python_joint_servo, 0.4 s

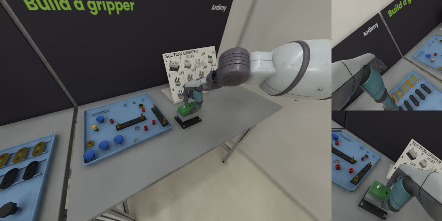R joints 141 73 -107 134 65 -63 55, 615 -247 103, 2 1 -100, 97 22 2, 22, tips 21 28 153, 22 87 154, 9 55 79. L joints 44 81 37 116 88 -104 21, 506 547 357, 0 0 -100, -100 0 0, 119, tips 21 14 152, 30 -130 154, 6 -130 154. Torso joints 369. Base. Head -15 42. Camera 237 -22 446, 72 -19 -67, -26 -97 0
right.servo_j([2.468, 1.277, -1.867, 2.338, 1.130, -1.092, 0.965])
right.gripper.move(0.022)
right.move_thumb(0.021, 0.028, 0.153)
right.move_index(0.022, 0.087, 0.154)
right.move_middle(0.009, 0.055, 0.079)
left.servo_j([0.763, 1.414, 0.649, 2.022, 1.530, -1.815, 0.364])
left.gripper.move(0.119)
left.move_thumb(0.021, 0.014, 0.152)
left.move_index(0.030, -0.130, 0.154)
left.move_middle(0.006, -0.130, 0.154)
torso.move(0.369)
base.move(0.000, 0.000, 0.000)
head.move(-0.260, 0.728)

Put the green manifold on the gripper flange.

right.servo_j([2.454, 1.278, -1.870, 2.340, 1.111, -1.084, 0.972])
right.gripper.move(0.008)
right.move_thumb(0.022, 0.035, 0.152)
right.move_index(0.023, 0.080, 0.153)
head.move(-0.258, 0.727)
